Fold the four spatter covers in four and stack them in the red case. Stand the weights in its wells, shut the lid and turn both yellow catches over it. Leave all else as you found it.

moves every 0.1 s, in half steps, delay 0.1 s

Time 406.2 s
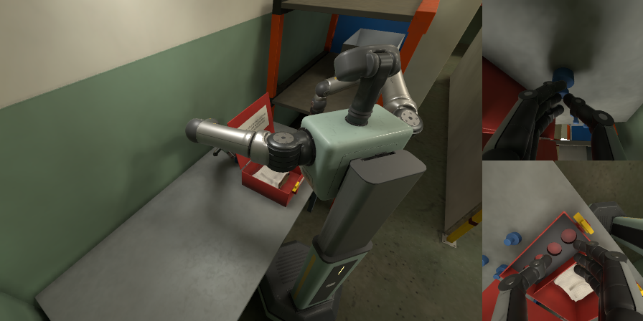C543 R594699506500600500528500404034t500473645i523525646m500525647r477525646e661595503 L484733513543587526449500586000t500510645i523496646m500492647r477496647e455628429

Lt500508500i500488500m500492500r500488500
Lt500511500i500487500m500490500r500488500
Lt500512500i500487500m500488500r500488500
Lt500513500i500487500m500488500r500488500
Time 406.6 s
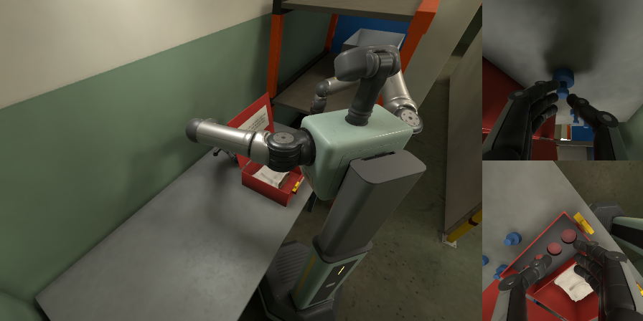C543 R594699506500600500528500404034t500473645i523525646m500525647r477525646e661595503 L484733513543587525449500586019t500519645i523482646m500483647r477483646e455628429

Lt500513500i500488500m500488500r500487500
Lm500491500r500491500
hold
hold
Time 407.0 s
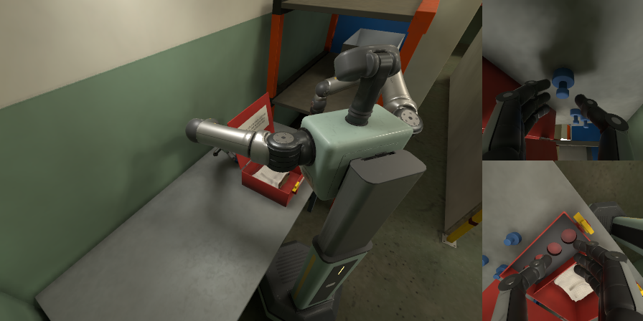C543 R594699506500600500528500404034t500473645i523525646m500525647r477525646e661595503 L484733513543587525449500586042t500531645i523471646m500471647r477471646e455628429

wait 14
L504500498
L505504502
L508508503
L510512502
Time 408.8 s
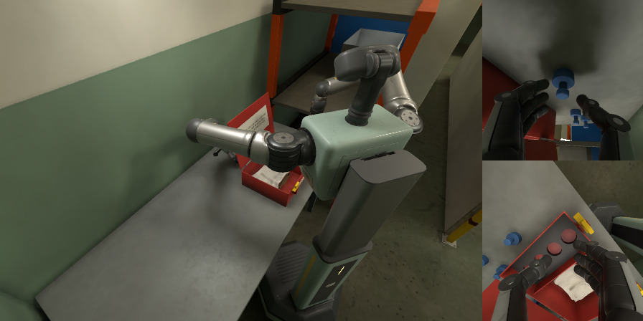C543 R594699506500600500528500404034t500473645i523525646m500525647r477525646e661595503 L485734514543587525449500586044t500532645i523470646m500470647r477470646e456629430

L510514504
L512514503
L512514503
L512516503
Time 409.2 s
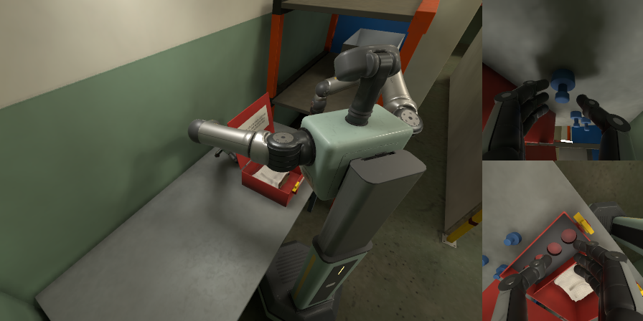C543 R594699506500600500528500404034t500473645i523525646m500525647r477525646e661595503 L487738515543587525449500586044t500532645i523470646m500470647r477470646e457631432

L510516504
L510512504
L510508502
L507506501
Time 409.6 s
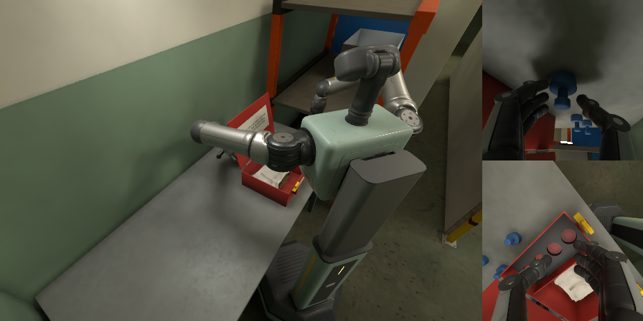C543 R594699506500600500528500404034t500473645i523525646m500525647r477525646e661595503 L489741516543587525449500586044t500532645i523470646m500470647r477470646e459634434

hold
hold
hold
L502498499500502500500
hold
